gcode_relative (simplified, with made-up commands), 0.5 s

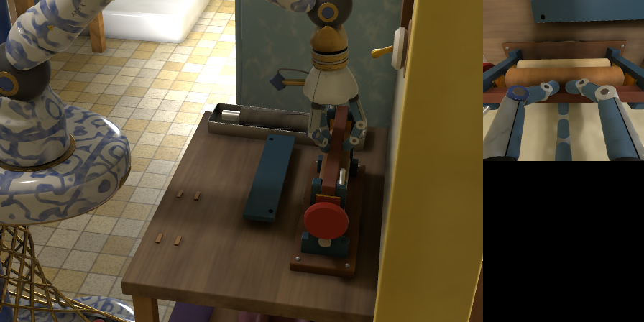R 632 23 164, 8 -1 -100, 49 87 3, 21, tips 0 -16 145, 13 5 143, -22 12 148. Base. Camera 726 -1081 840, -19 82 -55, 97 22 0

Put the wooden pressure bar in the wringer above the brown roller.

G91 G1 X0.0 Y0.0 Z0.0 A0.0 B0.0 C0.0 S24.0
M100 (thumb) 0.0 -4.5 1.1
M100 (index) 5.8 -0.8 1.2
M100 (middle) -14.3 10.0 6.1
